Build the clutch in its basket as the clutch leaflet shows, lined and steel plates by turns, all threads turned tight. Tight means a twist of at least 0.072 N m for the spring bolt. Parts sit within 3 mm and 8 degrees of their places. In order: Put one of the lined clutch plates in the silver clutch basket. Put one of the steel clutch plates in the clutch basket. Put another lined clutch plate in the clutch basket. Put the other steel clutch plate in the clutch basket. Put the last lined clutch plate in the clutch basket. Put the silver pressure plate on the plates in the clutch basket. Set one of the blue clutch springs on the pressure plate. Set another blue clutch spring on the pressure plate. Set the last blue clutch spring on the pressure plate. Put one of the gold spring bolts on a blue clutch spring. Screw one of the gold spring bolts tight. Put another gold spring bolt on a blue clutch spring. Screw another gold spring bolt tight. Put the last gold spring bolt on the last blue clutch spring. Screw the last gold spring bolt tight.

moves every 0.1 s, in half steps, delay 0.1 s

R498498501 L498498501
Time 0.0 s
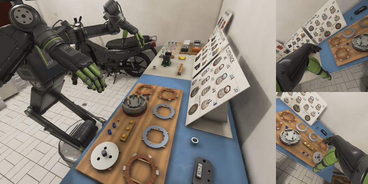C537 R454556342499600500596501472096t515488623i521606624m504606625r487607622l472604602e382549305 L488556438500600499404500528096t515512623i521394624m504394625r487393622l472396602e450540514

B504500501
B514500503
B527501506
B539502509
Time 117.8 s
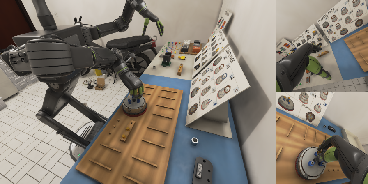C537 R493599375503600498567496426000t516537624i526556626m506546622r490543556l478542551e444526325 L521547465500600500403500524096t515512623i521394624m504394625r487393622l472396602e465539528

R500500500507618503500e539504575
R500500500506618501500e531502571
R501500497503618501500e523508559
R499500496501618502500e519508553
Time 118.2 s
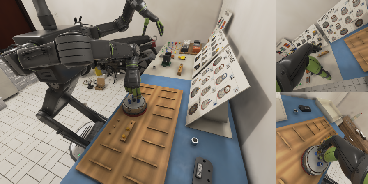C537 R493599376500600500487500401000t516537624i526556626m506546622r490543556l478542551e453527341 L521547465500600500403500523096t515512623i521394624m504394625r487393622l472396602e465539528

R499500496502620499500
R500500493502620499500
R499500491502618499500
R499500491500618500500t508517494i495487495m500501501
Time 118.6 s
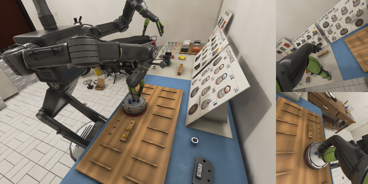C537 R493599376500600500415500447000t516537624i525556626m506546622r490543556l478542551e456531349 L521547466500600500403500523096t515512623i521394624m504394625r487393622l472396602e465539528

R496502491500620500500e492520467
R495502489502620499500e481508443
R495502489502618499500i497487495m500503502
R495502489502618499500
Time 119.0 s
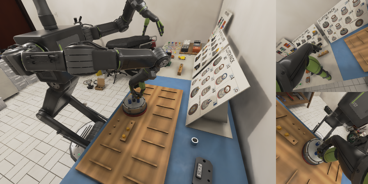C537 R494599376501600500405501530000t516536625i523556626m506544621r490543556l478542551e454535342 L521547466500600499403500523096t515512623i521394624m504394625r487393622l472396602e465538528

R492502488502620499500
R492502488503620501500
R491504489503620501500t506518493m501505502
R490504492503618501500
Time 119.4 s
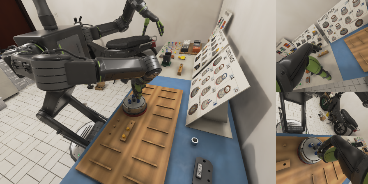C537 R494599375500600499462501593000t516537624i523557626m505544621r490543556l478542551e444534322 L521547465500600499403500523096t515512623i521394624m504394625r487393622l472396602e465538528

R488502493503612501500
R489502495503574501500t505516494m500504503
R489502498503530501500
Rt505514495m500503502
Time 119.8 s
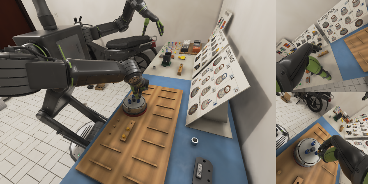C537 R494599375500600500526500597000t517539624i523559627m505546621r490543556l478542551e431528310 L521547465500600500403500524096t515512623i521394624m504394625r487393622l472396602e465539528

Rt504514495i498483493
Rt503511496i498486495m500503502
Rt501504499i499495499m500501501
Rt500499500i499503501m500501501
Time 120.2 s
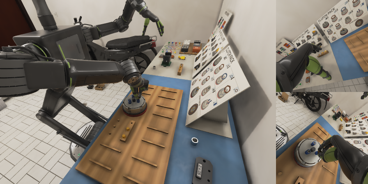C537 R493599375500600500527500596000t517539624i524558626m505545621r490543556l478542551e430527310 L521547465500600500403500524096t515512623i521394624m504394625r487393622l472396602e465539528

Rt500497500i499504500m500504501
Rt500495500i500506500m500506501
Rt499492500i500509499m501518503r500499502l500499501
Rt499493500i500507498m501523505r500498506l501498505
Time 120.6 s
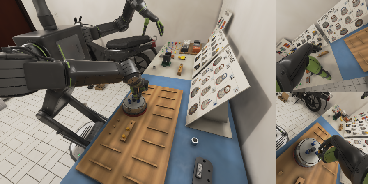C537 R493599374500600500527500596005t517535624i523564627m505546619r490543556l478542551e430527310 L521547465500600500403500524096t515512623i521394624m504394625r487393622l472396602e465539528

Ri500502499m502527507r500499504l500499504
Rt499497501i500498500m502525507r500497504l501499506
Rm501513503r500498504
R500498500499500498500m500496500l501499504
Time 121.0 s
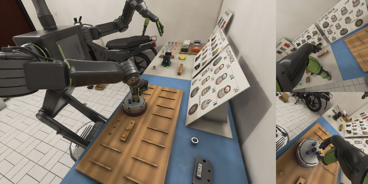C537 R492600375500600500527500596028t515528624i523567626m507575626r490540562l478540557e430527310 L521547465500600500403500523096t515512623i521394624m504394625r487393622l472396602e465539528

R501498497m499490500
R499496498500496500500r500501502
R499496498498458501500i501500500m500496500
R499498498498416501500m500498499
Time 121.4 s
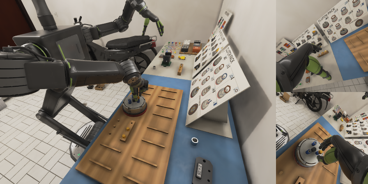C537 R493600375500600500522500597024t515528625i523566626m506567626r490540565l479539559e431527310 L521547465500600500403500524096t515512623i521394624m504394625r487393622l472396602e465539528

R500500500500392500500
R499500503500384500500
R498498504498382501500
R497498502498382501500
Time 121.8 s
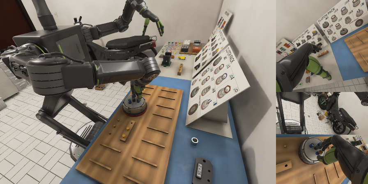C537 R493600375501600500446500584023t515528625i524566626m506565625r490540566l479539560e443535321 L521547465500600500403500523096t515512623i521394624m504394625r487393622l472396602e465539528

R496498501498382501500
R497498499496382501500
R497496499496382501500
R497496499497382499500
